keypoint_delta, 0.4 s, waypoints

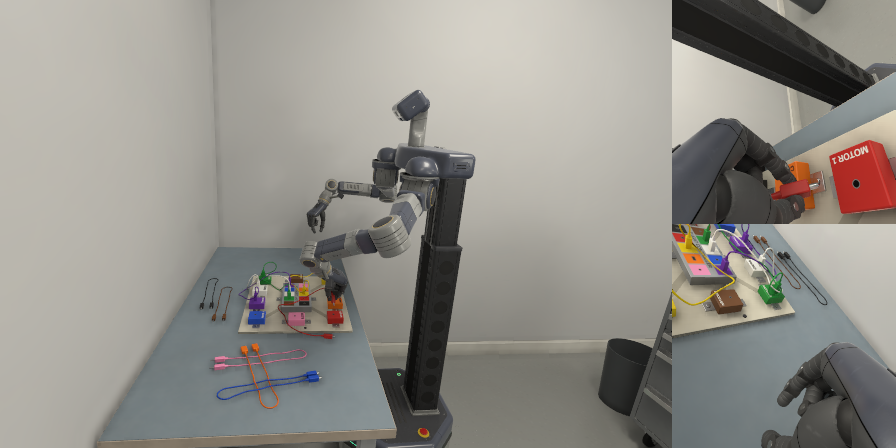R -63 521 1716, 9 99 -10, -75 0 -67, 13, tips 15 27 124, 15 67 125, 6 44 74, -10 40 66, -21 39 60. L 21 607 1182, -15 94 32, -89 1 -45, 1, tips 18 -36 124, 19 -59 126, 7 -45 62, -10 -43 56, -22 -42 51. Base. Camera 1485, 1 27 96, 100 -5 0

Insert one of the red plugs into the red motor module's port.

R501500499497499498504499504t500500500i500500500m500499499r500500500l500500500 L500505507504501498497501494t501481493i501520492m500500500r500500500l500500500 B500500500
